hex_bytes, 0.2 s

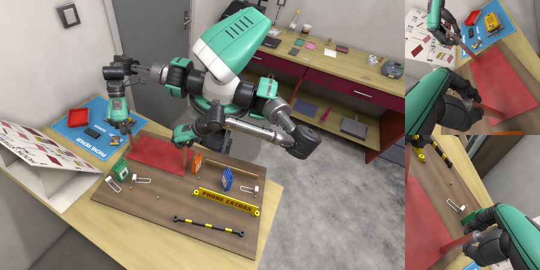R -257 640 566, 1 100 0, 18 0 -98, 11, tips 15 33 124, 25 60 126, 6 58 125, -10 43 56, -22 42 51. L -18 633 491, 2 100 0, 97 -1 -24, 9, tips 19 -34 124, 24 -55 125, 5 -60 124, -10 -43 56, -22 -42 51. Base. Camera 808, 6 75 65, 100 -8 0

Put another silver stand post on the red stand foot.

80E7FF80380B7FBD9FFFF7CF75684181E8BD84A80786581D8008008008008008007F37FA8018027FADB6FFF84B8C083F8057CC80B80077E841800800800800800800800800800
